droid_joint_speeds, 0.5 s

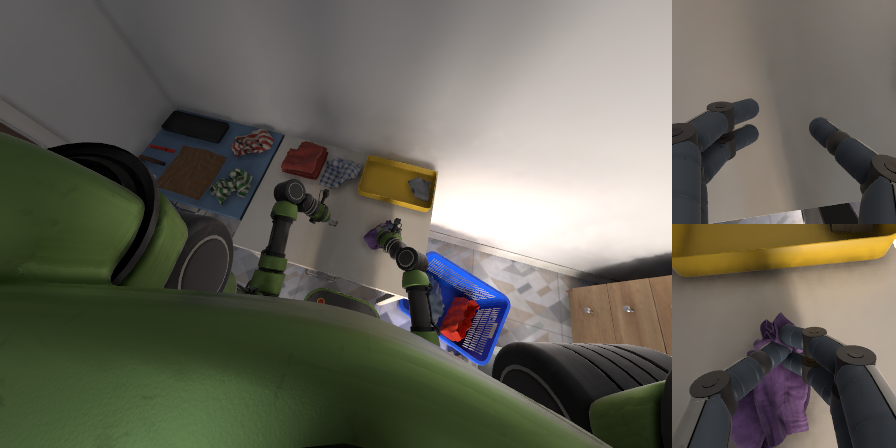R joints -17 -20 106 45 -42 66, 472 -77 847, 72 1 -70, 2 -100 0, 0, tips 0 -5 146, 12 6 147, -12 4 148. L joints 8 -12 114 45 -101 76, 414 173 872, 22 -8 -97, -19 -98 4, 40, tips 0 29 145, 12 -28 147, -12 -28 147. Torso joints 689. Base. Camera 87 18 1670, 37 12 -92, 31 -95 0

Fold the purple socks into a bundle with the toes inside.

[-0.12, -0.16, -0.17, 0.69, 0.47, -0.88, 1.00, 0.000, 0.000, 0.000, 0.000, 0.000, 0.000, 0.000, 0.000, 0.000, 0.00, 0.00, 0.00, 0.00, 0.00, 0.00, 0.68, 0.000, 0.000, 0.000, 0.000, 0.000, 0.000, 0.000, 0.000, 0.000, 0.000, 0.000, 0.000, 0.000]
